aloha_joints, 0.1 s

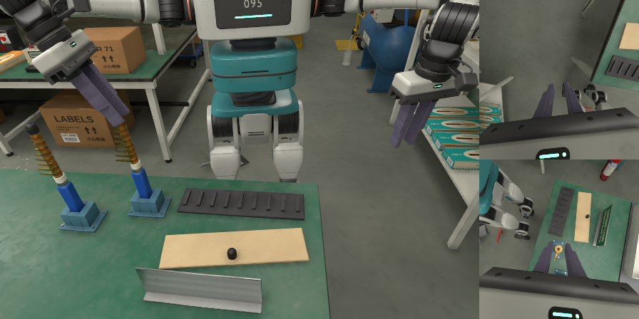R joints 113 65 -99 90 -59 91 -62, 465 -302 287, 0 40 -92, 100 -1 0, 30. L joints 96 58 -93 95 -82 96 -131, 457 324 177, -10 -3 -99, 21 -98 0, 26. Torso joints 363. Base. Camera 1028 -31 590, -79 -3 -62, 1 100 -6
[1.670, 1.010, -1.622, 1.651, -1.433, 1.667, -2.286, 0.20, 1.968, 1.126, -1.736, 1.565, -1.034, 1.580, -1.079, 0.24, 0.363, 0.000, 0.000, 0.000]

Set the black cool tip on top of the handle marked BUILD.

[1.671, 1.010, -1.622, 1.651, -1.433, 1.667, -2.286, 0.20, 1.978, 1.133, -1.727, 1.528, -1.033, 1.617, -1.108, 0.24, 0.363, 0.000, 0.000, 0.000]
